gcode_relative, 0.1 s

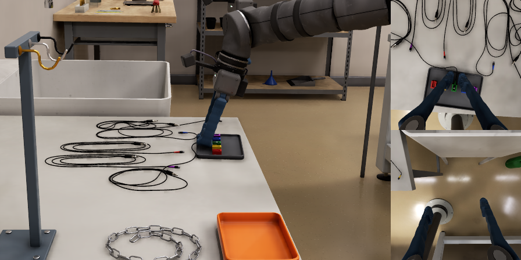R 570 -350 949, 0 0 -100, 11 -99 0, 124. L 714 81 841, 29 -4 -96, -11 -99 0, 12. Camera 876 1293 1231, -11 -95 -29, -99 11 2

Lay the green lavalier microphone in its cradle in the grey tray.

T2 G91 G1 X0.0 Y0.0 Z0.0 A0.0 B0.0 C0.0 S16.0
